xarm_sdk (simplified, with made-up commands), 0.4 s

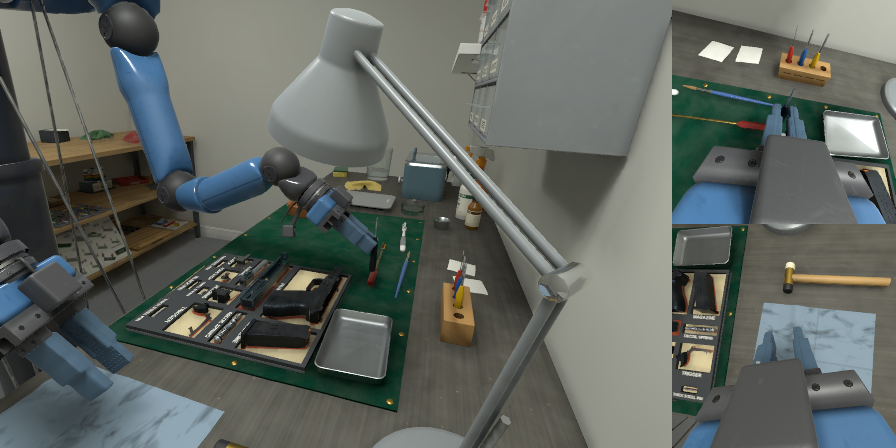R 468 -306 91, 62 15 -77, 24 -97 0, 27. L 667 104 104, 82 -1 -57, 0 -100 2, 11. Base. Camera 765 -539 374, -23 91 -34, 96 26 5
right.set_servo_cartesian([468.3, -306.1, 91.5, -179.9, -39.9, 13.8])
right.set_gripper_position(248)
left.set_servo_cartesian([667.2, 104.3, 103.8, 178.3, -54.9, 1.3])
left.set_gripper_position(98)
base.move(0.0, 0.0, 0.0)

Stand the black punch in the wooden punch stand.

right.set_servo_cartesian([468.0, -306.0, 91.5, -179.9, -39.9, 13.8])
left.set_servo_cartesian([743.0, 39.1, 107.7, 177.6, -55.2, 1.9])
left.set_gripper_position(0)
base.move(0.0, 0.1, 0.0)
